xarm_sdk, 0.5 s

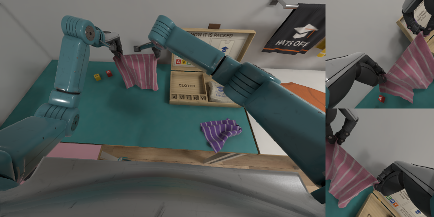R 619 60 1040, 17 2 -99, 98 14 17, 0, tips 15 43 122, 20 55 124, 4 54 123. L 620 242 1041, 17 -2 -98, -98 14 -17, 0, tips 16 -38 125, 23 -50 126, 3 -47 125. Base. Head 3 60. Camera 112 4 1418, 50 3 -87, 6 -100 0
right.set_servo_cartesian([619.3, 59.8, 1039.5, 170.3, 0.0, 98.2])
right.set_gripper_position(0)
right.move_thumb(15.1, 42.5, 121.8)
right.move_index(20.4, 54.7, 124.1)
right.move_middle(4.2, 53.9, 123.0)
left.set_servo_cartesian([620.0, 242.0, 1040.7, -170.0, 0.0, -98.0])
left.set_gripper_position(0)
left.move_thumb(15.5, -37.5, 125.0)
left.move_index(22.5, -49.9, 125.6)
left.move_middle(3.4, -47.1, 124.7)
base.move(0.0, 0.0, 0.0)
head.move(3.2, 60.0)

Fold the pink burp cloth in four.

right.set_servo_cartesian([615.3, 59.6, 1035.2, 170.3, 0.0, 98.2])
right.move_thumb(16.4, 50.1, 118.9)
right.move_index(20.0, 47.8, 121.1)
right.move_middle(4.2, 54.6, 123.4)
left.set_servo_cartesian([615.5, 241.7, 1035.5, -170.0, 0.0, -98.0])
left.move_thumb(17.3, -56.5, 117.4)
left.move_index(19.6, -36.4, 119.6)
left.move_middle(4.1, -43.6, 122.7)
base.move(0.0, -0.1, 0.0)
